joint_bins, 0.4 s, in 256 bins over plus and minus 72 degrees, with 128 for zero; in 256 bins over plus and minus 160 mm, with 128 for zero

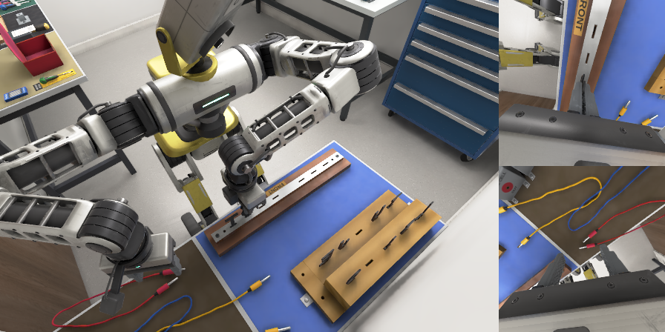R joints 130 69 -117 118 -73 93 72, 363 -300 878, 0 0 -100, -44 -90 0, 66. L joints 112 3 -104 105 109 -73 8, 314 -61 811, 0 0 -100, 100 2 0, 2. Torso joints 238. Base. Camera 631 -213 1439, -53 29 -79, 56 82 -7

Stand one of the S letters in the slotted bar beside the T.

128 128 128 128 128 128 128 154 126 128 127 128 126 129 129 0 128 128 128 128
